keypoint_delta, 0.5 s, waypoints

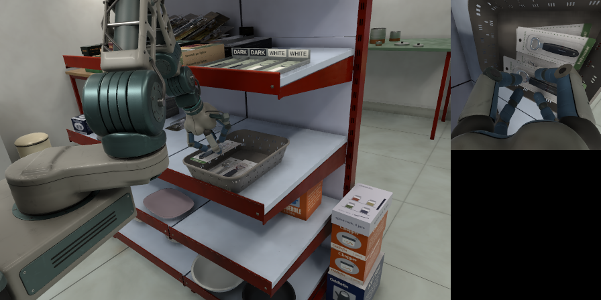R -68 401 948, 27 87 42, -93 35 -13, 41, tips 0 -23 154, 37 0 157, 0 37 157, -20 0 153. Camera 511, -3 41 91, 100 8 0

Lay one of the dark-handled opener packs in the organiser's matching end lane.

R419339423484505499513495502t500500500i486500495m500485496r500500500
